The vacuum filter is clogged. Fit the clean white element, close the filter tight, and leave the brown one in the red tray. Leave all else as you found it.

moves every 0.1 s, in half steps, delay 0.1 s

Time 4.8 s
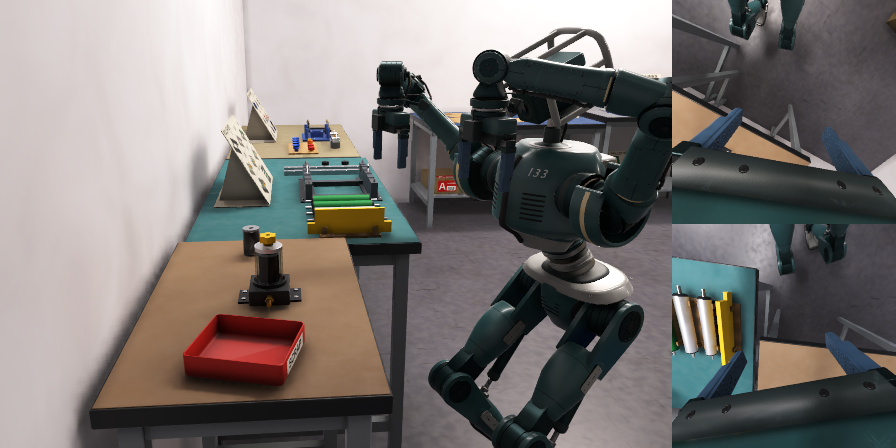C518 R528574606500600500544500410110e545535677 L566566519500600500544501410110e634527492

hold
R500496500 L500498500
R500490500e500490500 L500490500e500490500
R500478500e500478500 L500478500e500478500
R500468500e500466500 L500468500e500466500
R500460500e500460500 L500460500e500460500
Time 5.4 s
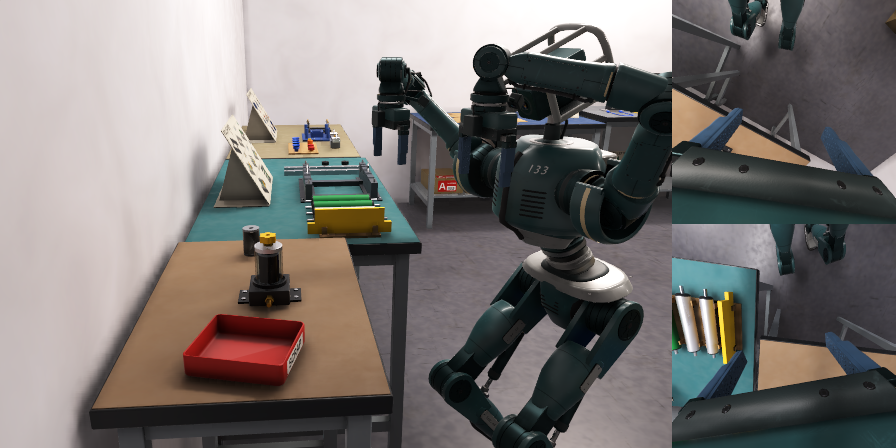C518 R528571606500600500544500410110e545533677 L566563519500600500544501410110e634525492

R500450500e499456498 L500450500e499456503
R500448500e501456497 L500448500e499456503
R500454500e502456499 L500452500e500458500
R500458500e500458500 L500458500e500458500
R500458500e500458500 L500458500e500458500
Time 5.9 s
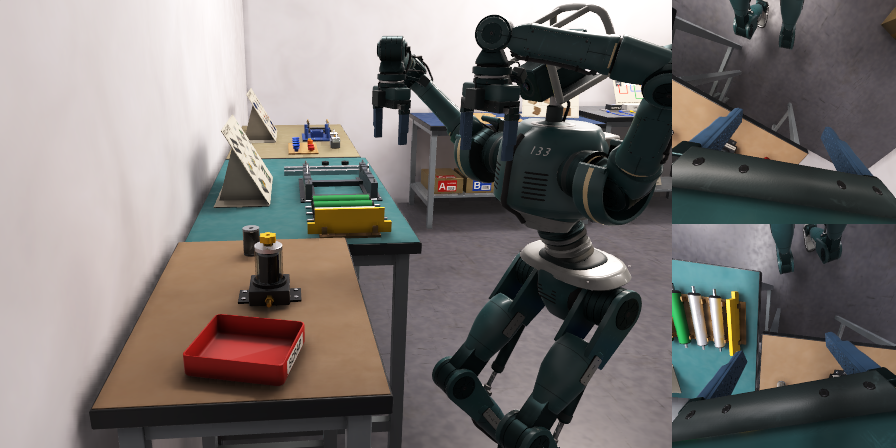C518 R528558606500600500544499410110e546519677 L566549519500600500544501410110e634511492

R500456500e500458500 L500458500e500458500
R500458500e500458500 L500458500e500458500
R500460500e500458500 L500460500e500458500
R500460500e500458500 L500458500e500458500
R500460500e500458500 L500460500e500458500
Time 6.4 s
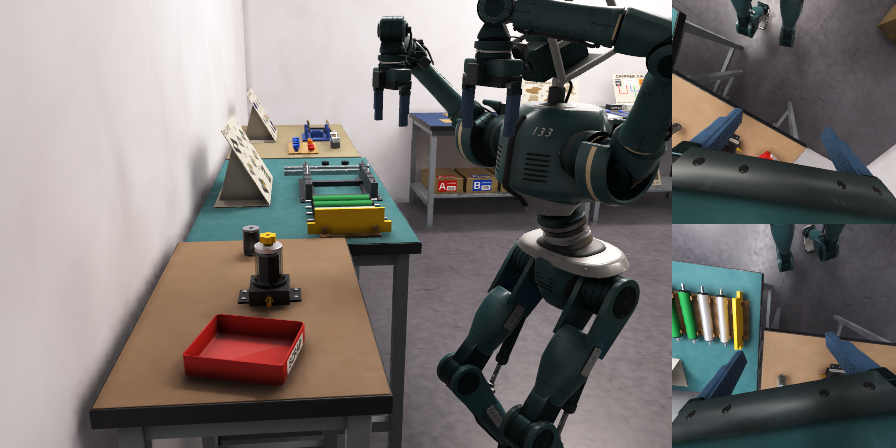C518 R528547606500600500544500410110e546508677 L566538519500600500544500410110e634501492

R500458500e500458500 L500458500e500458500
R500460500e500458500 L500460500e500458500
R500458500e500458500 L500458500e500458500
R500458500e500458500 L500458500e500458500
R500458500e500458500 L500458500e500458500
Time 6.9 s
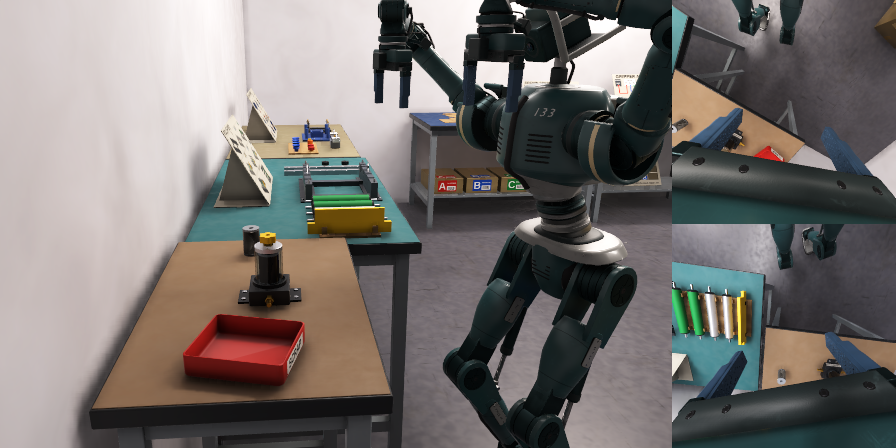C518 R528536606500600500544500410110e546497677 L566527519500600500544500410110e634489492

R500460500e498458501 L500460500e500458500
R500456500e500458500 L500458500e500456500
R500458500e500458500 L500458500e500458500
R500458500e500458500 L500458500e500458500
R500460500e500458500 L500460500e499458498
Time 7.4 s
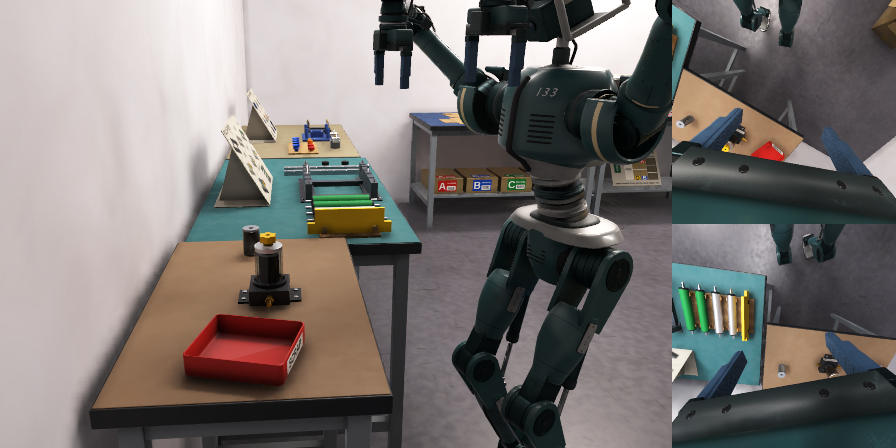C518 R528525606500600500544500410110e546486677 L566516519500600500544500410110e634478492

R500466500e499458503 L500466500e501458497
R500476500e499466503 L500476500e501466496
R500486500 L500486500e499480498
hold
hold
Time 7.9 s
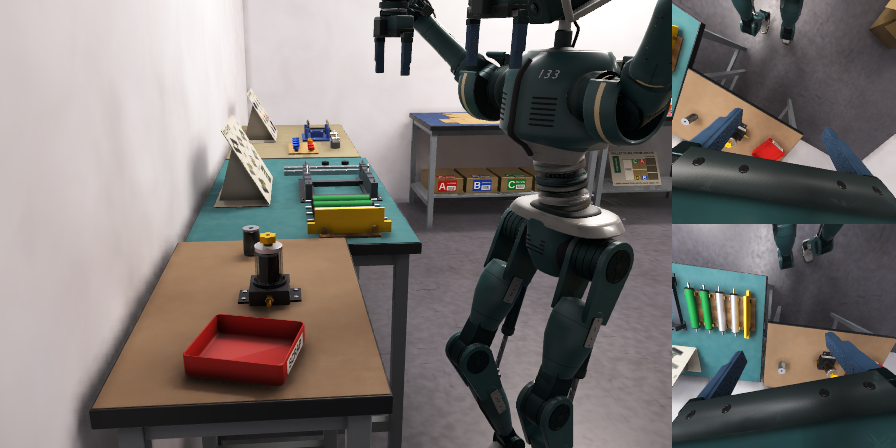C518 R528519606500600500544500410110e545480677 L566511519500600500544500410110e634472492

hold
B502502500
B507506500
R499500498 B512510500
B517515500
B521519500
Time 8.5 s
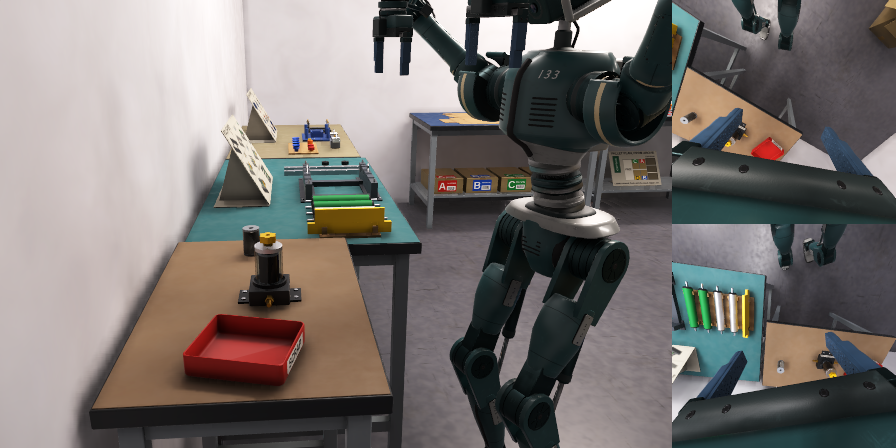C518 R527519602500600499544499410110e543480672 L565511516500600500544500410110e632472487

B525523500
B529526500
B533529500
B537531500
B540534500
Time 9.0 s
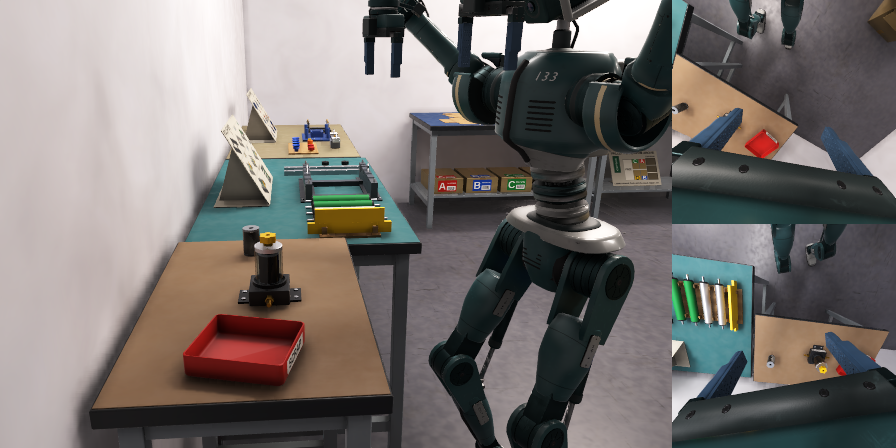C518 R519519584500600499544499410110e535480653 L557511497500600500544500410110e624472467

B542536500
B543538500
B544539500
B545540500
B546540500
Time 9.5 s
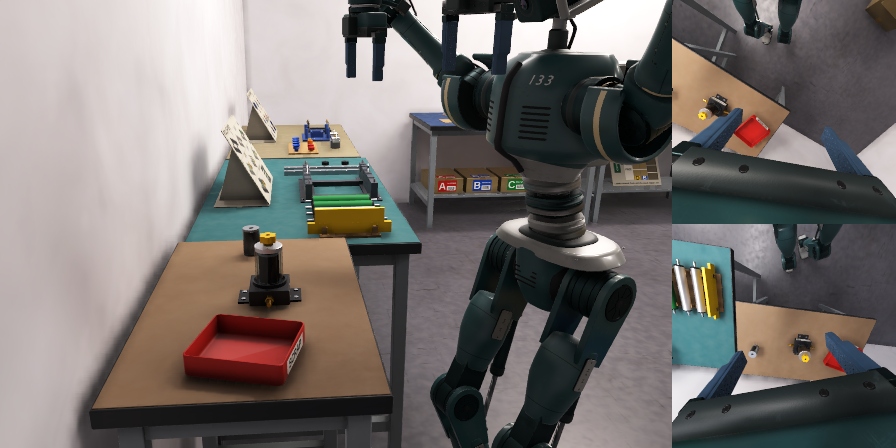C518 R508519557500600500544499410110e523480625 L545511470500600500544500410110e612472440

B546540500
B545539500
B543538500
B541536500
B538534499
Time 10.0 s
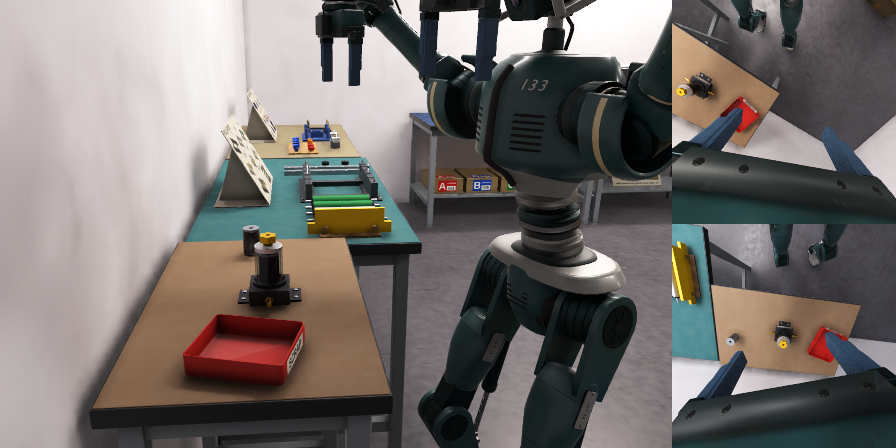C518 R495519528500600500544500410110e511480597 L533511441500600501544501410110e600472411

B535531500
B532528500
B529525500
B525521500
B520518500
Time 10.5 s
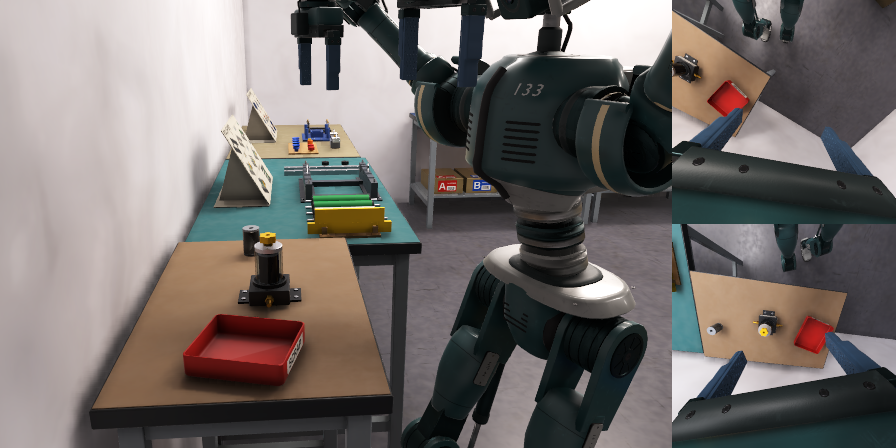C518 R486519507500600500543500410110e503480577 L524511420500600501544501410110e592472392

B515514500
B511509500
B506505500
hold
hold
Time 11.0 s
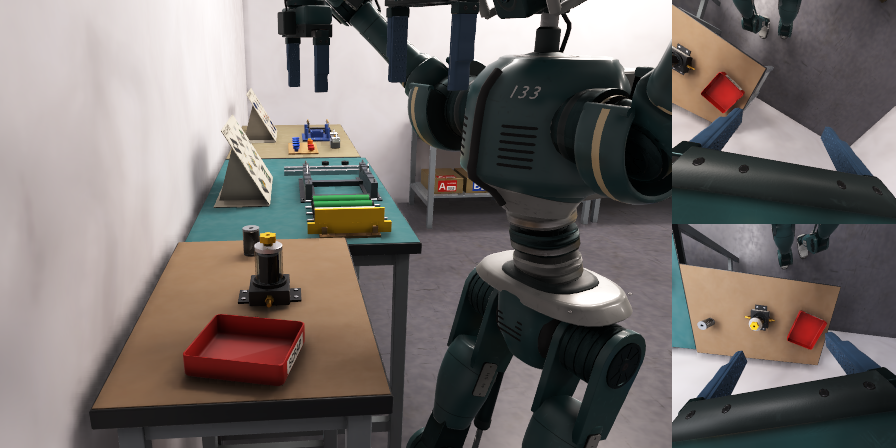C518 R483519499500600500544500410110e500480571 L521511413500600501544501410110e589472385

hold
hold
hold
hold
hold
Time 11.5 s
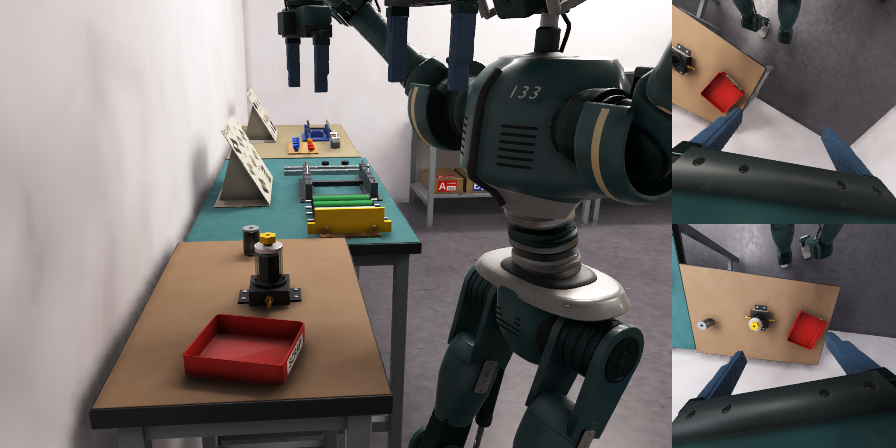C518 R483519500500600500544500410110e500480571 L521511413500600500544500410110e589472386

R498508505500520500465
R492520509500542500500
R490530514500564500500
R489536517500580500500e498514518
R487540517500592500500e489526518
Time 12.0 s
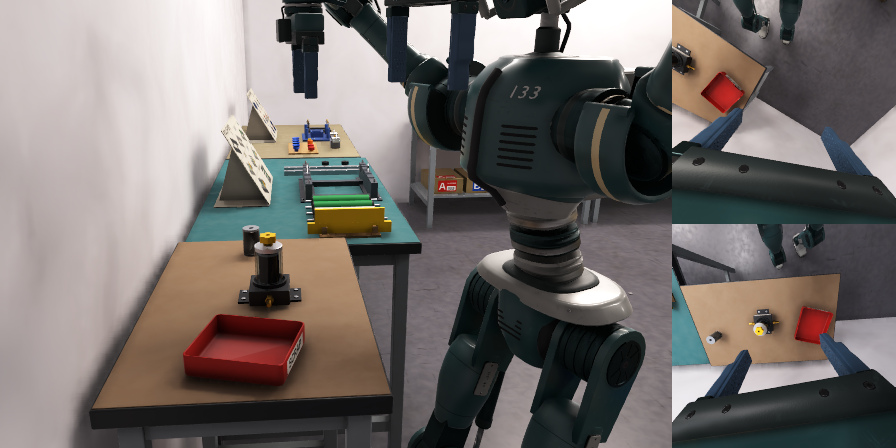C518 R482524502500600500511500401087e501481574 L521511413500600500544500410110e589472386

R485544518500596500500e489526518
R483544518501596502500e489528518
R486544520501596502500e492524520
R486544520500596500500e490530520
R486542520500596500500e494526519
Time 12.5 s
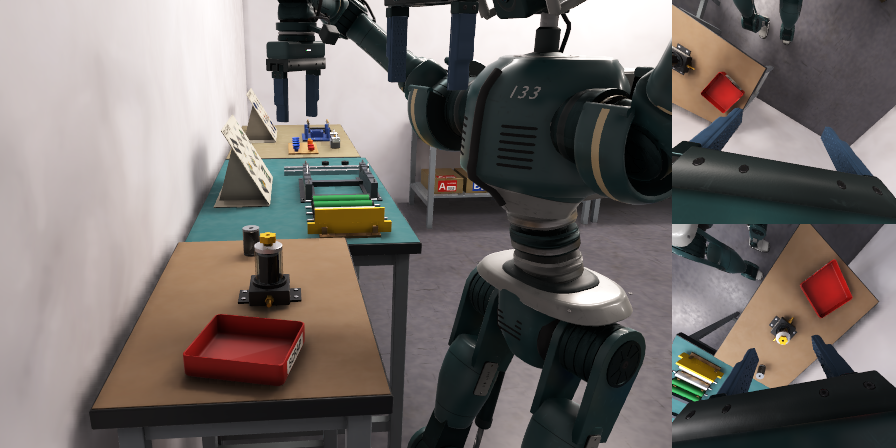C518 R478535506500600500432500427075e498488579 L521511413500600500544501410110e589471386

R486542520500596500500e495526516
R485542518500596500500e493528517
R485544518500596500500
R486544520501596502500e495528516
R487542519501596502500e496530518
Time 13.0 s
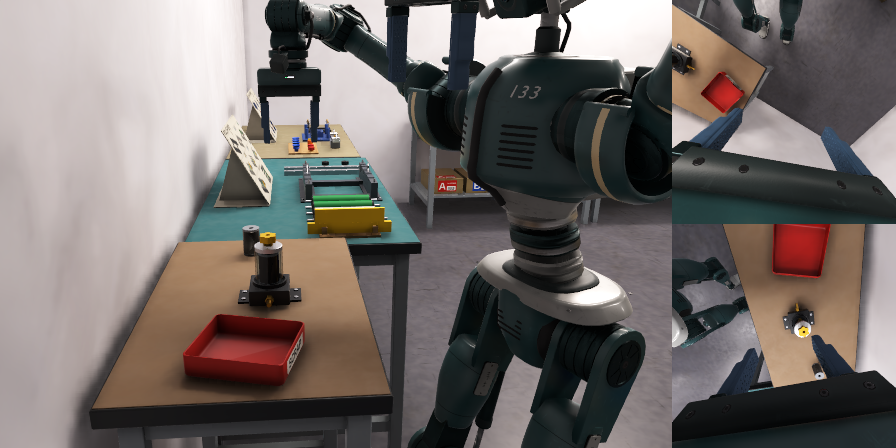C518 R474546511501600500400501504075e496495583 L521511413500600500544500410110e589472386

R487542519499596503500e493538517
R485542518498596501500
R485544518500596500500e496530514
R486544520500598500500e498528513
R486544520501596502500e498530513
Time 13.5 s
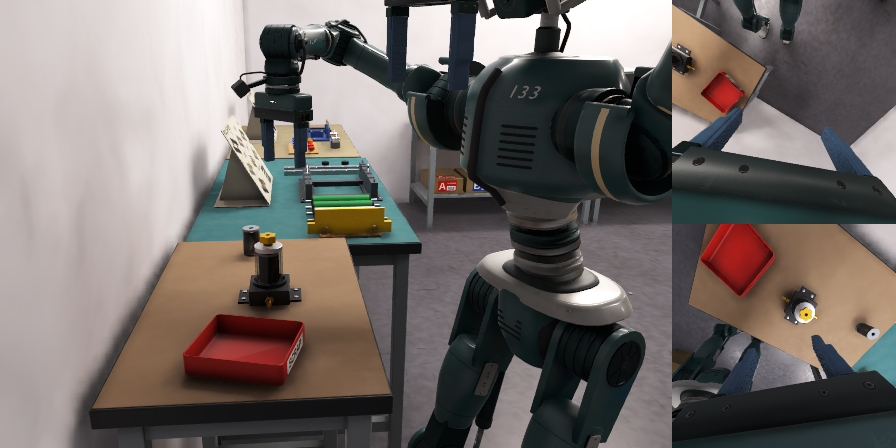C518 R471556516500600500432500573075e495502586 L521511413500600500544501410110e589472386

R486542520501596502500e498532513
R486542520500596500500e500528513
R486542520500596500500e500530513
R486544520500596500500e500532513
R485544518501596502500
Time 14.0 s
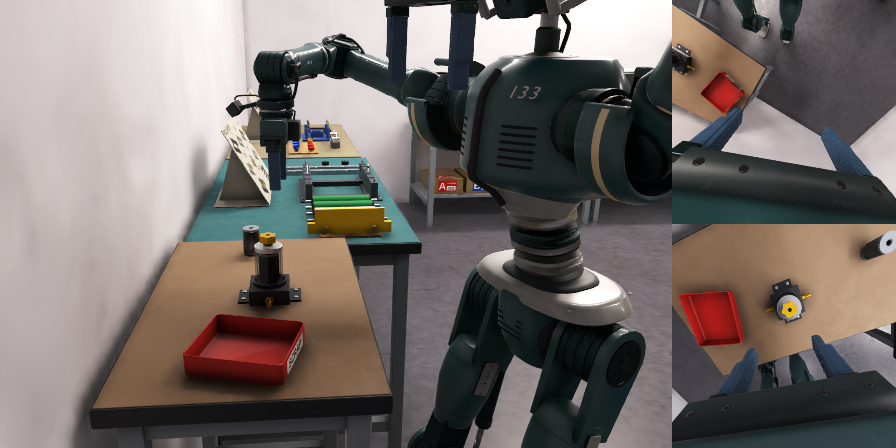C518 R466569521500600500520500598075e495512591 L521511413500600500544501410110e589472386

R485542518501596502500
R487540517501594502500
R489538517498586501500
R490530514500568500500
R493522511500550500500
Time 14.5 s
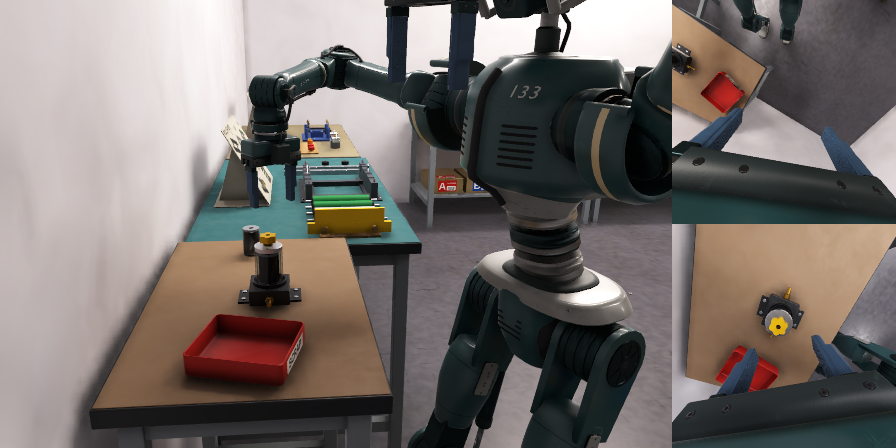C518 R463579525500600500585500553075e496516593 L521511413500600500544500410110e589472386

R496512506500526500500
hold
R500500500
hold
R500502500500502500479
R497514497501514502500
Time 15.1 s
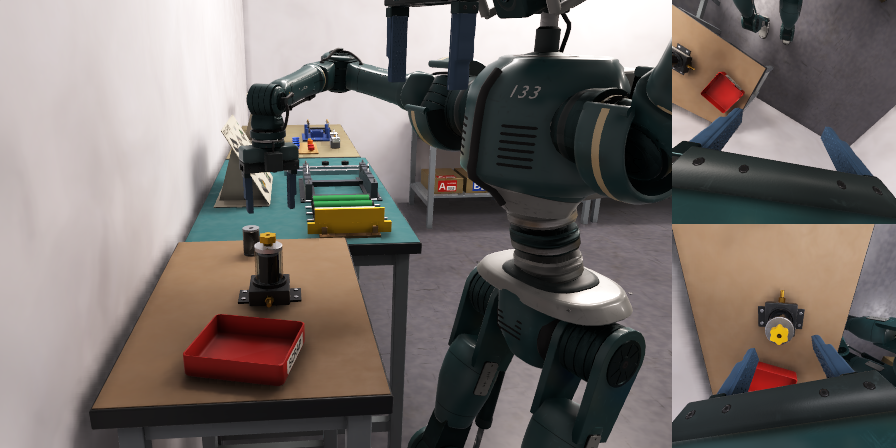C518 R462581527500600500593500538075e496517593 L521511413500600500544500410110e589472386

R494530496501526502500
R492546494500534500500
R492552494500538500500
R494548496500528500500e489518491
R497540499500516500500e492522494
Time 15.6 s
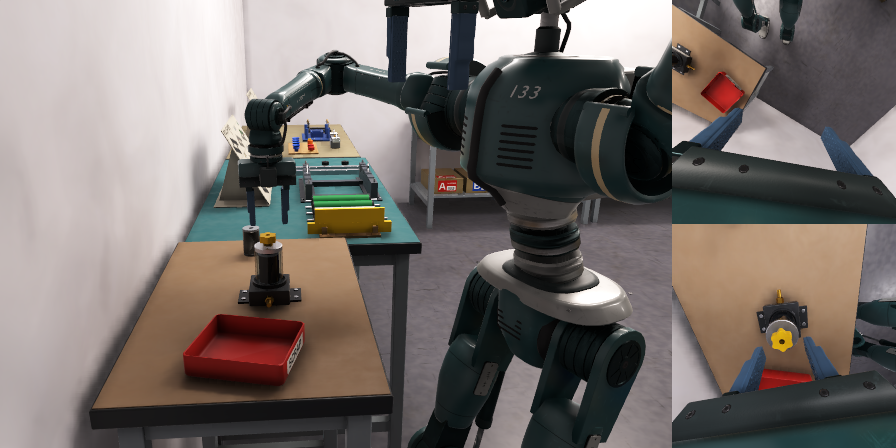C518 R460591525500600501599500513054e493519590 L521511413500600500544500410110e589472386

R498534501e495520498
R500528500
R500518500
hold
hold
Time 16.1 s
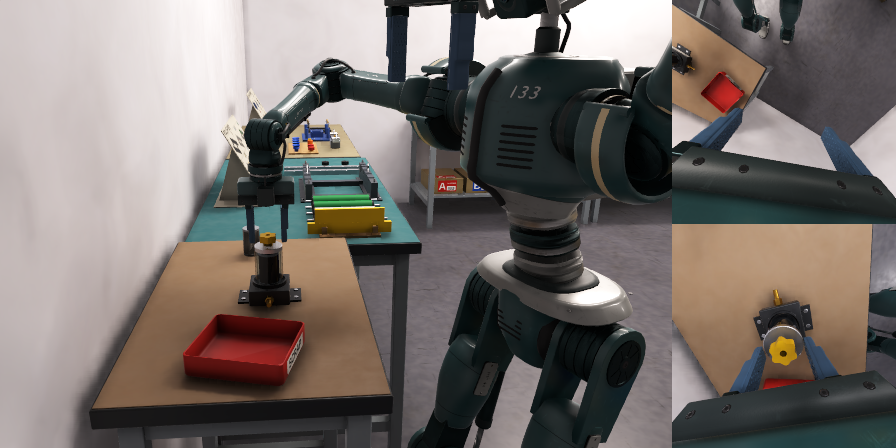C518 R460598525500600500600500508054e492522590 L521511413500600500544500410110e589472386

hold
R500500500500500500460
R500500500500500500460
R500500500500500500460
R500500500500500500460
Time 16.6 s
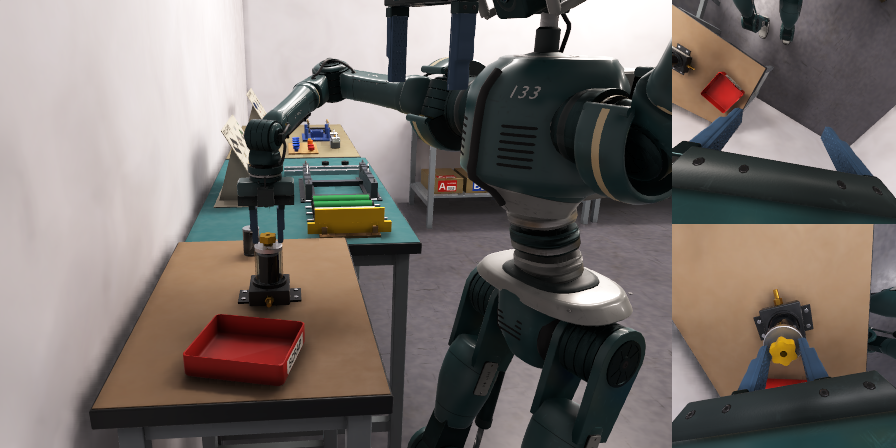C518 R460598525500600500600500509034e492522590 L521511413500600500544500410110e589472386

hold
hold
R500500500500476500500
R500500500500430500500
R500500500500396500500
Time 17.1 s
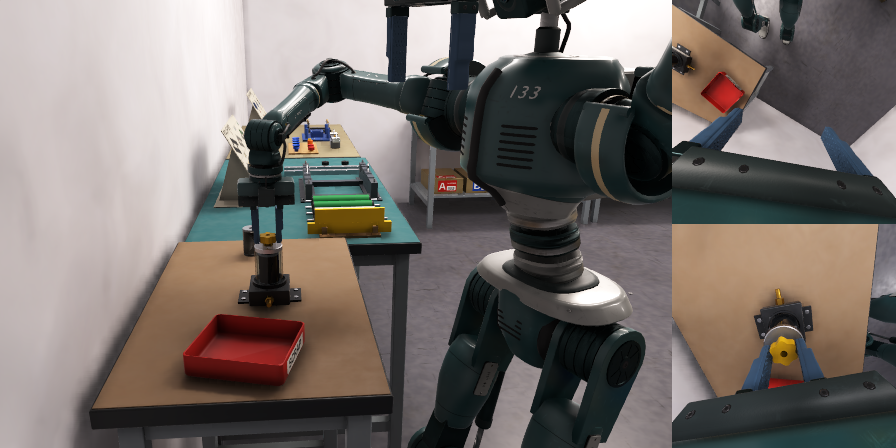C518 R460598525500600500595500530034e492523590 L521511413500600500544500410110e589472386

R500500500499384498500
R500500500501382497500e500494500
R500500500501382497500
R500500500501382497500
R500500500502382499500
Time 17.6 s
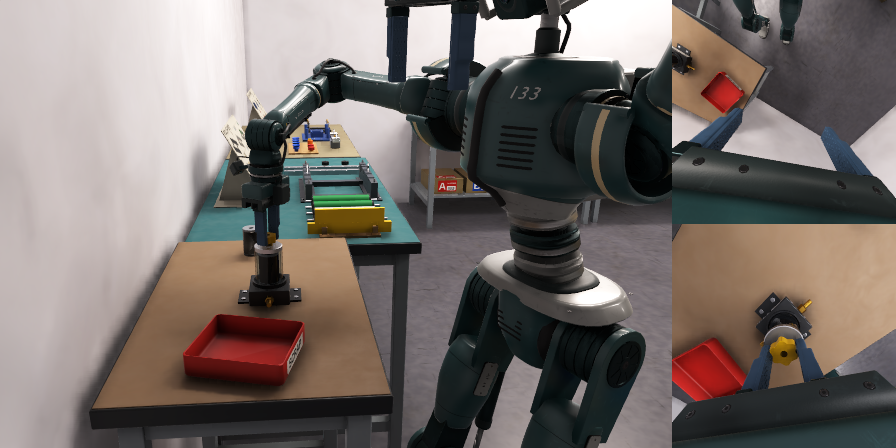C518 R460598525500600499522501598034e492523590 L521511413500600500544500410110e589472386

R500500500502382499500e496498495
R500500500504382499500
R500500500504382499500
R500500500502382499500
R500500500502382499500e499494498
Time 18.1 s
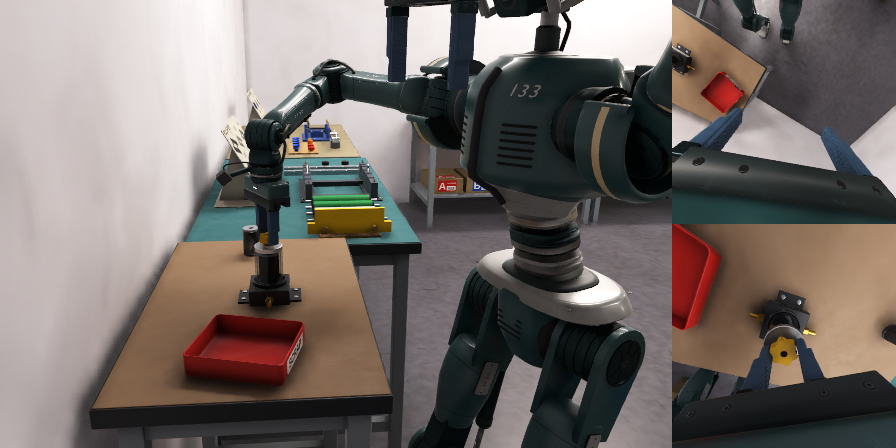C518 R460598525500600500426500567034e492523590 L521511413500600500544500410110e589471385

R500500500502382499500
R500500500502382499500
R502500499502382499500
R502500499502382499500e496498495
R502500499502382499500
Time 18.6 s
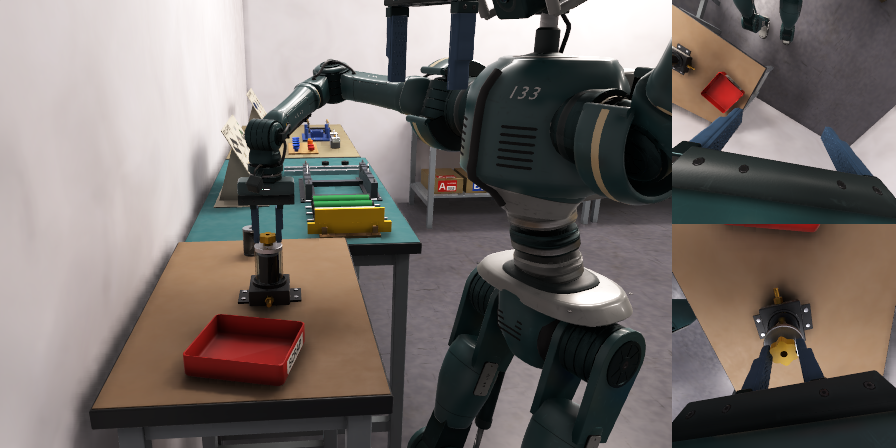C518 R460598525499600500405499469034e492523590 L521511413500600500544500410110e589472386

R502500499501382497500
R502500499501382497500
R502500499501382497500e499494498
R502500499503382497500
R502500499503382497500
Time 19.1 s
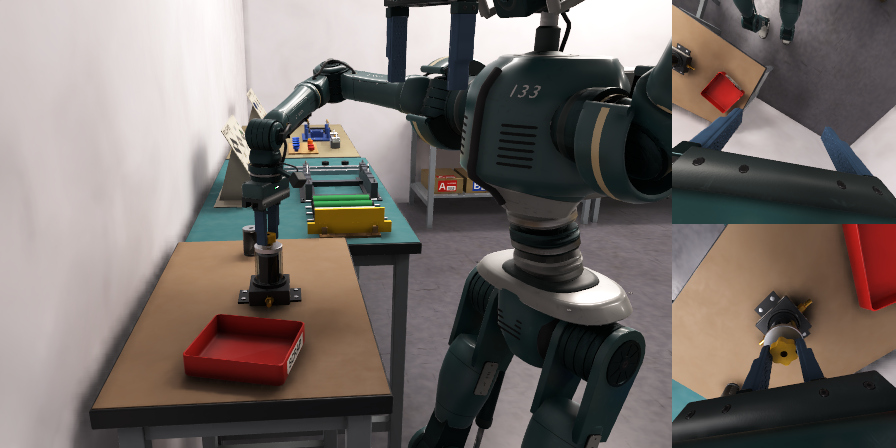C518 R460598525499600499480499402034e492522590 L521511413500600500544500410110e589472386

R502500499503384497500
R502500499504382499500
R502500499502382499500e496498495
R502500499502406499500
R502500499502452499500
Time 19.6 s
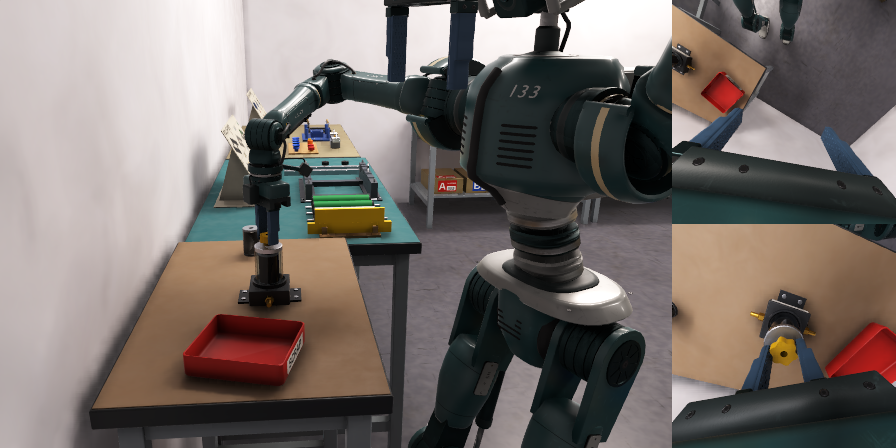C518 R460598525500600499571500430034e492523590 L521511413500600500544500410110e589471385

hold
hold
R502500499502500499513
hold
hold
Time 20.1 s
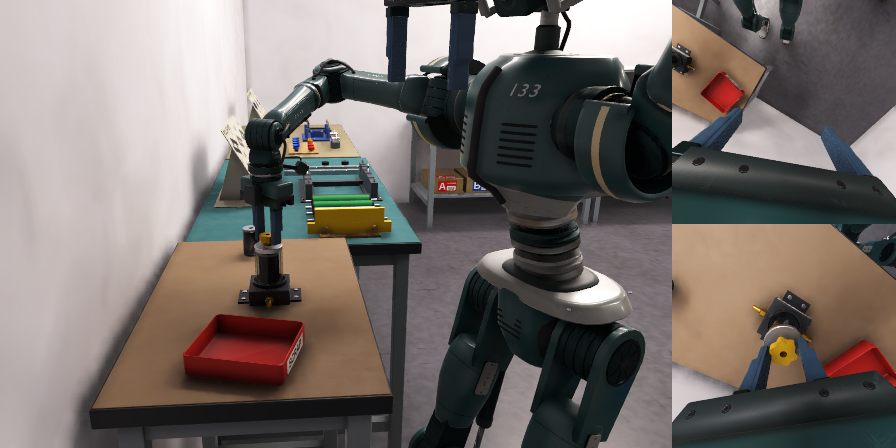C518 R460598525500600500575500434047e492523590 L521511413500600500544500410110e589471385

hold
R498500501500508500500
R498500501501548502500
R500500500501594502500
R500500500500618500500e499496498
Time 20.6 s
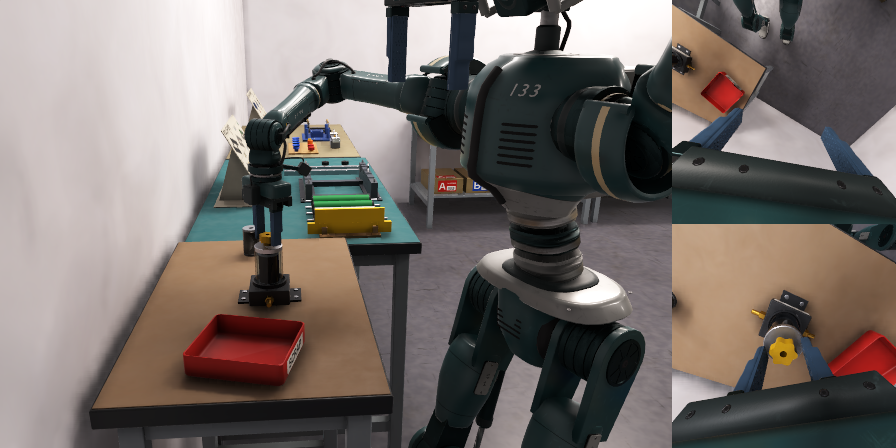C518 R460598525499600500559501419047e492523590 L521511413500600500544500410110e589471385

R500500500498622501500
R498498501499622503500
R501498502501622502500
R500500500500620500500e500494500
R500500500498622501500
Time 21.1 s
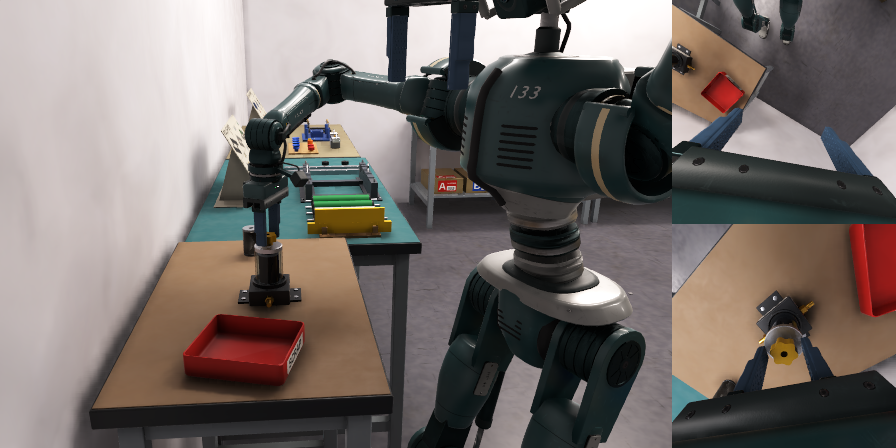C518 R460598525500600501447500415047e492523590 L521511413500600500544500410110e589472386

R500500500499622503500
R502500499501622502500
R500500500500622500500e500494500
R500500500498622501500
R500500500499620503500
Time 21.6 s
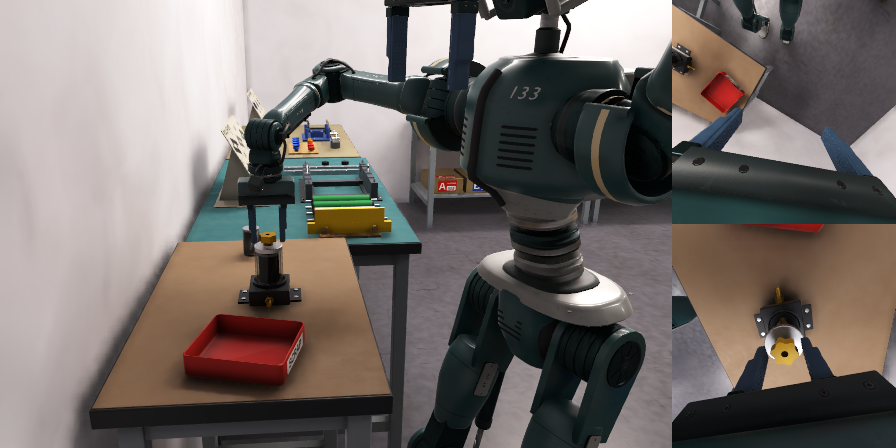C518 R460598525500600500400500498047e492522590 L521511413500600500544500410110e589472386

R500500500501622502500
R500500500500622500500e497500497
R499500498500622500500
R500500500499622503500
R500502500501622502500e499500498
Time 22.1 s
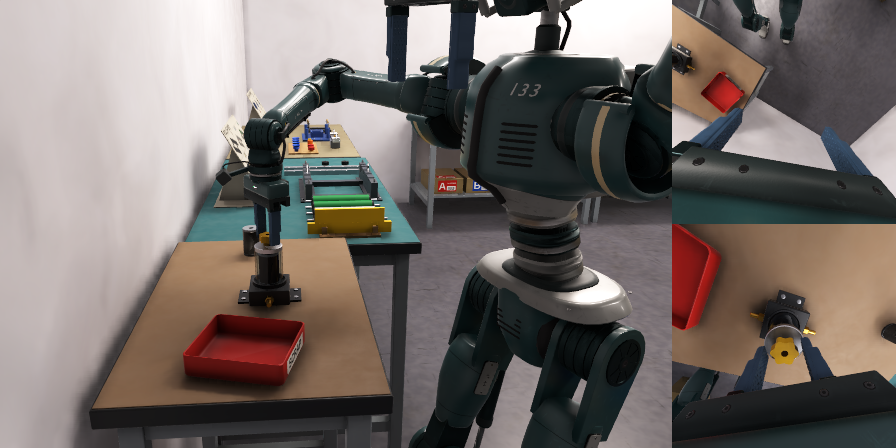C518 R460598525500600500452500588047e492522590 L521511413500600500544500410110e589471385

R500500500501622502500
R500500500501620502500
R500500500499622503500e500498500
R500500500499622503500
R500500500498622501500
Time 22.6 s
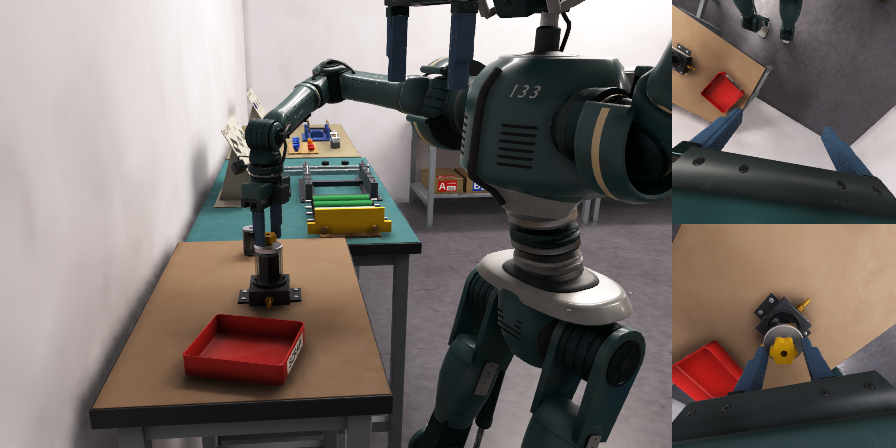C518 R460598525499600500564500577047e492522590 L521511413500600500544500410110e589471385

R500500500500614500460e499496498
R500500500500574500460
R500498500500528500460
R500500500500504500465
R500500500500492500500
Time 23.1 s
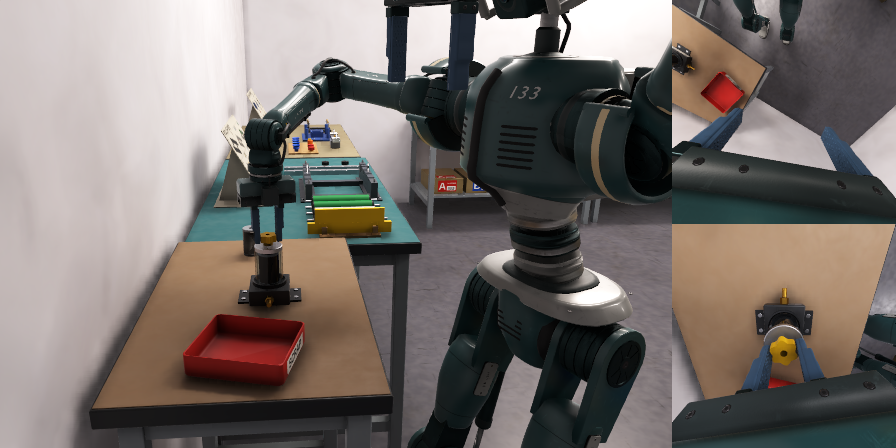C518 R460598525500600500595500532034e492522590 L521511413500600501544501410110e589472386

R500500500500452500500
R500500500500408500500
R500500500501382497500
R500500500501378497500e500496500
R500500500501378497500
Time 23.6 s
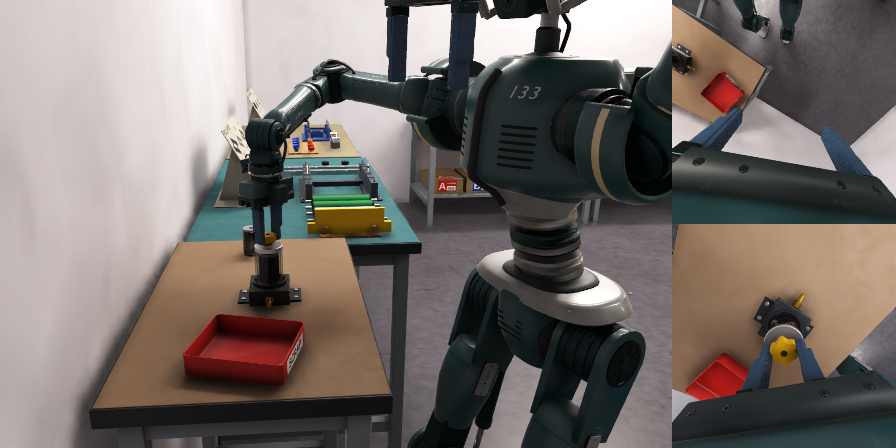C518 R460598525499600500546500589034e492523590 L521511413500600500544500410110e589472386

R500500500501378497500
R500500500501378497500
R500500500502378499500e496498495
R500500500502378499500
R499500498502378499500
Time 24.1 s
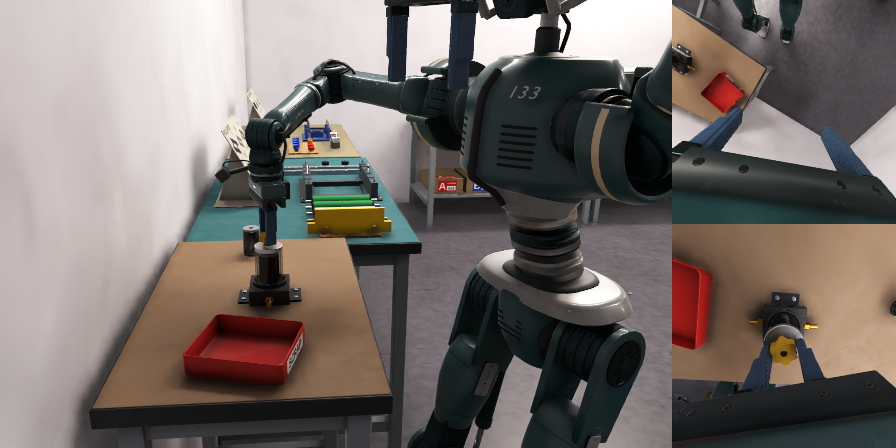C518 R460598525500600499443500582034e492523590 L521511413500600500544500410110e589471386

R499500498502378499500e496498493
R499500498502378499500
R499500498502376499500
R499500498502376499500
R501500497502378499500e496496495
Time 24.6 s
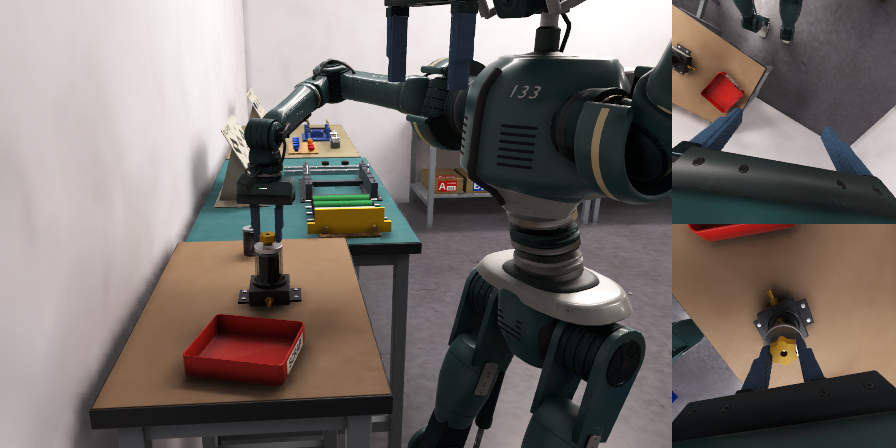C518 R460598525500600500400500498034e492523590 L521511413500600500544500410110e589472386

R501500497502380499500
R501500497501378497500
R501500497501378497500
R502500499501378497500e499496498
R502500499501378497500
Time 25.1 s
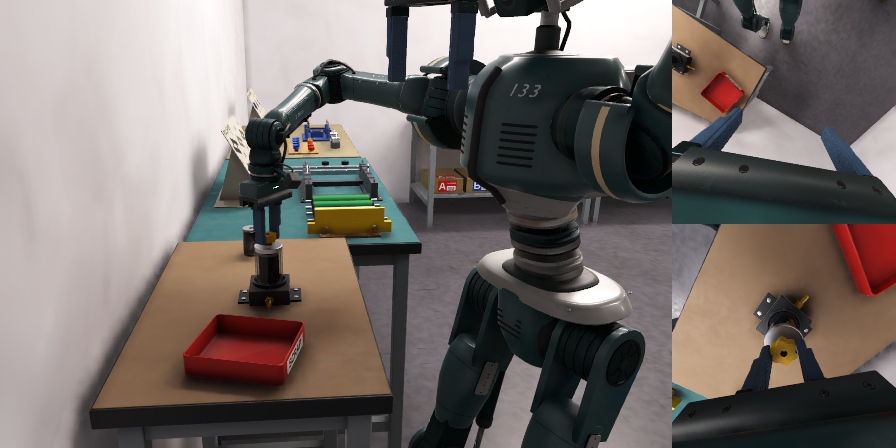C518 R460598525499600500465499406034e492523590 L521511413500600500544500410110e589471385

R502500499503376497500
R502500499503378497500
R502500499503378497500e496496495
R502500499504386499500
R502500499502426499500
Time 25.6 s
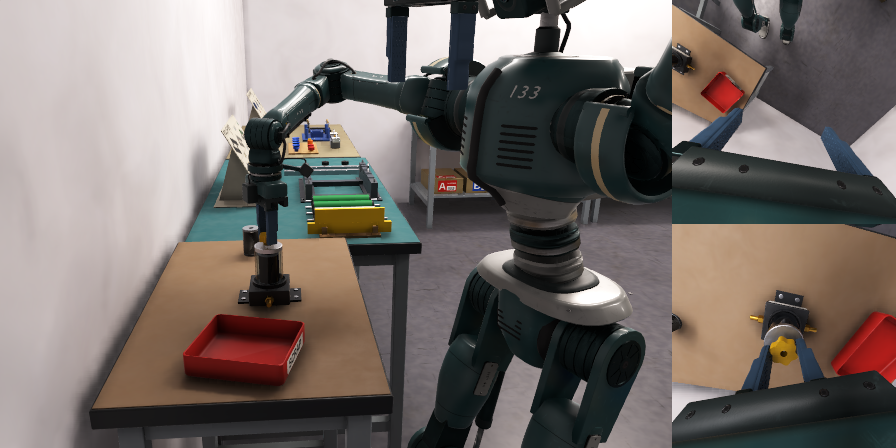C518 R460597525500600499566500425034e492523590 L521511413500600500544500410110e589472386

R502500499502470499500
hold
hold
R502500499502500499513
hold
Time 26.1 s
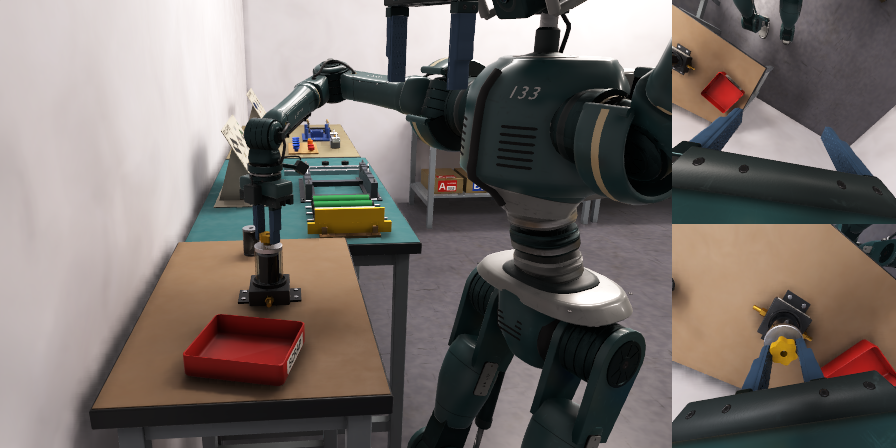C518 R460598525500600500575500434038e492523590 L521511413500600500544500410110e589472386

hold
hold
R499500503501510502500
R499500503501550502500
R500500500498594501500e499498498
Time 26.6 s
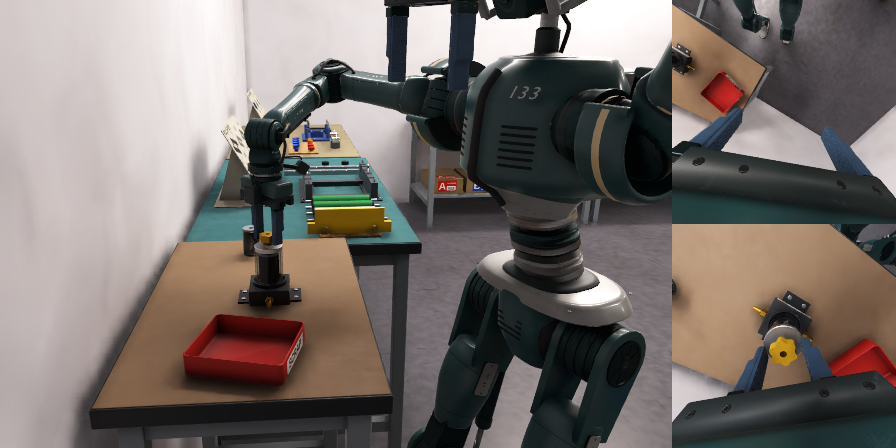C518 R460597525500600501566501424047e492523590 L521511413500600500544500410110e589472386

R500500500498616501500
R500500500501620502500
R500500500501622502500
R500500500499622503500e499498498
R500500500498622501500
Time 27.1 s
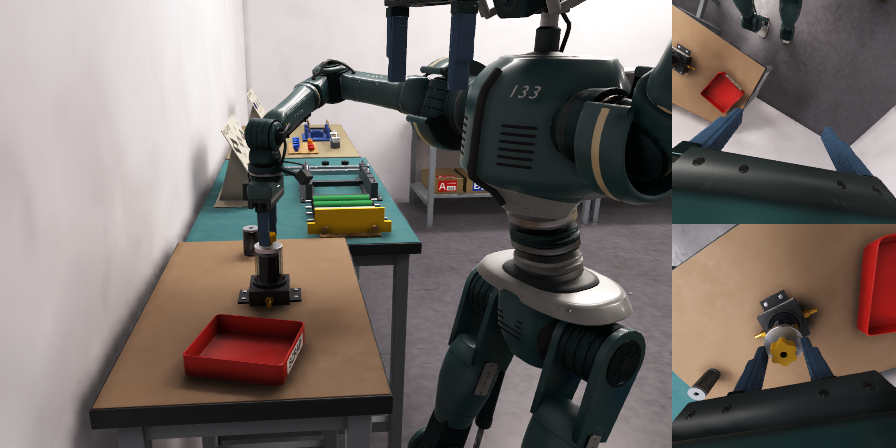C518 R460598525500600501465500406047e492523590 L521511413500600500544500410110e589471386

R500500500498622501500
R500500500500622500500e500498500
R500500500501622502500
R499498498501622502500
R500500500499622503500e499500498
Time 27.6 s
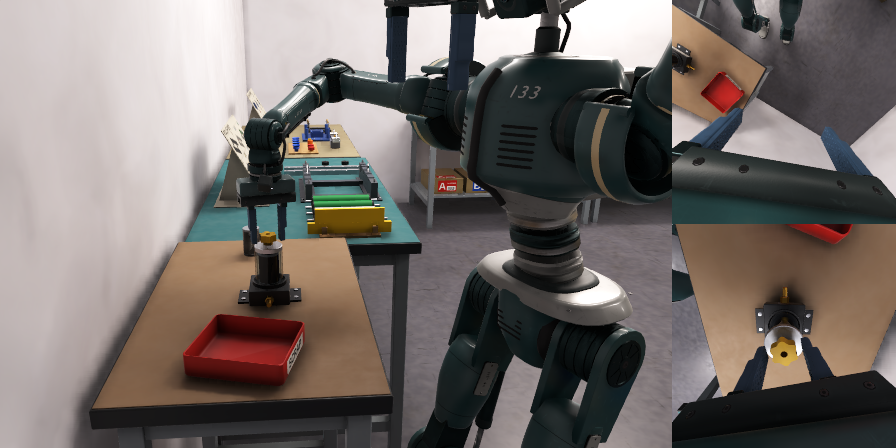C518 R460597525500600501403500477047e492522590 L521511413500600501544501410110e589472386

R501500502499622503500
R500500500499620503500
R500500500500620500500e500496500
R500500500500622500500
R500500500499622503500
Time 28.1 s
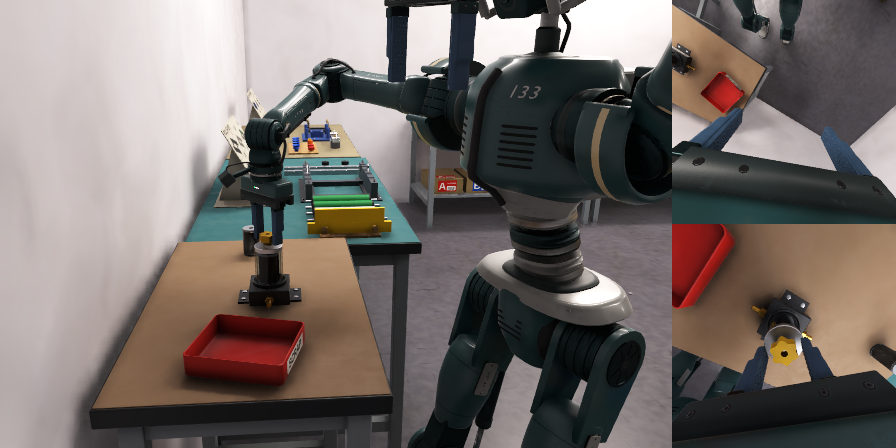C518 R460597525500600500443500582047e492522590 L521511413500600500544500410110e589472386

R500500500499622503500
R500500500500622500500e500496500
R500500500500622500500
R499500498501622502500
R500500500501622502500
